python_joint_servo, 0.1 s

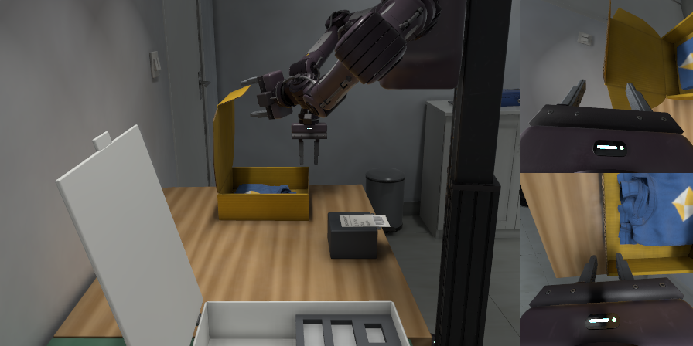R joints 82 48 -115 116 -59 -16 51, 355 -163 117, 0 9 -100, 98 21 2, 34. L joints 50 77 -95 138 30 -21 -27, 464 103 357, 82 -54 -18, -24 -5 -97, 75. Torso joints 842. Base. Camera 97 1368 554, 25 -92 -29, -97 -26 -3
right.servo_j([1.433, 0.838, -2.016, 2.026, -1.026, -0.280, 0.898])
right.gripper.move(0.034)
left.servo_j([0.871, 1.344, -1.659, 2.413, 0.526, -0.369, -0.467])
left.gripper.move(0.075)
torso.move(0.842)
base.move(0.000, 0.000, 0.000)

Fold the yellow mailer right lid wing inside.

right.servo_j([1.498, 0.909, -2.011, 2.093, -1.034, -0.242, 0.890])
right.gripper.move(0.036)
left.servo_j([0.907, 1.419, -1.637, 2.450, 0.410, -0.376, -0.324])
left.gripper.move(0.072)
torso.move(0.841)
